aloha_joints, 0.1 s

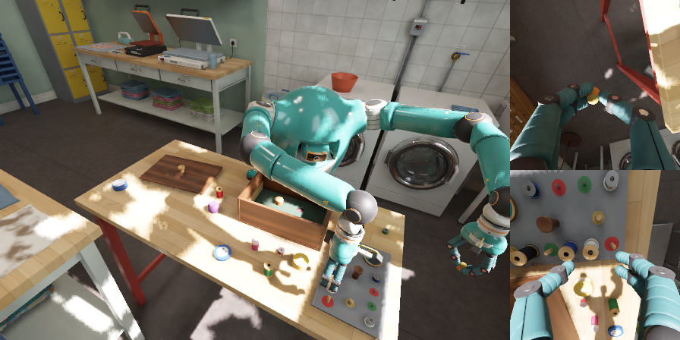R joints 120 41 -86 61 102 -87 82, 632 -97 82, 1 -1 -100, 80 -60 1, 59, tips 0 -39 145, 12 37 147, -12 38 147. L joints 122 62 -102 69 -71 77 -122, 634 285 65, 3 2 -100, -87 -49 -3, 8, tips 0 13 144, 12 -10 146, -12 -14 146. Torso joints 392. Base. Camera 986 -364 679, -81 11 -58, 11 99 3
[2.128, 1.090, -1.780, 1.205, -1.233, 1.343, -2.134, 0.06, 0.000, 0.013, 0.144, 0.012, -0.010, 0.146, -0.012, -0.014, 0.146, 2.093, 0.712, -1.494, 1.058, 1.772, -1.524, 1.427, 0.47, 0.000, -0.039, 0.145, 0.012, 0.037, 0.147, -0.012, 0.038, 0.147, 0.392, 0.000, 0.000, 0.000]

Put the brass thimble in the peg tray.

[2.128, 1.091, -1.780, 1.206, -1.233, 1.343, -2.133, 0.00, 0.000, 0.005, 0.141, 0.012, -0.005, 0.144, -0.012, -0.006, 0.143, 2.093, 0.711, -1.494, 1.058, 1.772, -1.524, 1.427, 0.47, 0.000, -0.039, 0.145, 0.012, 0.038, 0.147, -0.012, 0.038, 0.147, 0.392, 0.000, 0.000, -0.003]
